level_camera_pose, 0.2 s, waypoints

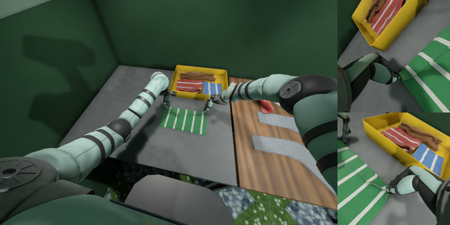R 198 579 423, -39 86 -33, -1 35 94, 0, tips 14 34 105, 18 41 105, 3 42 106. L -35 582 475, -8 93 -37, -20 -38 -90, 4, tips 12 -33 104, 17 -52 108, 4 -49 107. Base. Head 14 49. Camera 1383, -2 81 58, 100 3 0
R549645356461586467499535594000t500500500i500500500m500500500 L491646369492593463480462410004t500500500i500500500m500500500 B500500500 E500500

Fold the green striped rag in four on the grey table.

R549645356461586467499535594001t500516493i499490496m501495497 L491646369492593463480462410012t499506500i500496501m500496500 E499500
